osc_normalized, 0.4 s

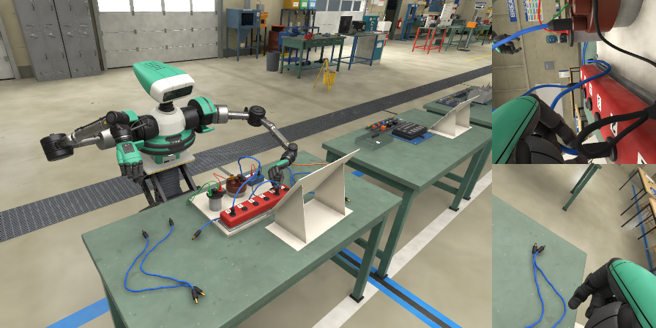R 466 -324 320, 1 1 -100, 99 -14 1, 16, tips 15 25 124, 16 68 125, 6 44 74, -10 40 66, -21 39 60. L 586 282 120, 70 -44 -56, 40 89 -19, 0, tips 15 -39 124, 16 -59 125, 7 -44 72, -10 -40 63, -21 -39 57. Base. Camera 1429 -644 917, -67 57 -48, 63 77 4

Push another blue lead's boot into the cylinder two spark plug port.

[0.000, 0.000, 0.000, 0.000, 0.000, 0.000, 0.69, 0.000, 0.000, 0.000, 0.000, 0.000, 0.000, 0.000, 0.000, 0.000, 0.000, 0.000, 0.000, 0.000, 0.000, 0.000, 0.000, 0.000, 0.000, 0.000, 0.000, 0.000, 1.00, 0.008, -0.065, -0.039, 0.015, 0.060, -0.038, 0.000, -0.001, -0.025, 0.001, 0.000, -0.024, -0.001, 0.002, -0.016, 0.000, 0.000, 0.000]
